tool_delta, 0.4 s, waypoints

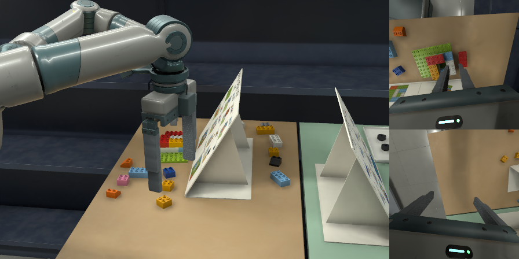R -52 472 882, 0 100 0, 44 0 90, 128. L -88 696 1664, 0 100 -1, 6 1 100, 30. Base. Camera 1604, -1 40 91, 100 2 0

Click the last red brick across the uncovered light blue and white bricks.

R500500500 L508536544499500502500 B500499500
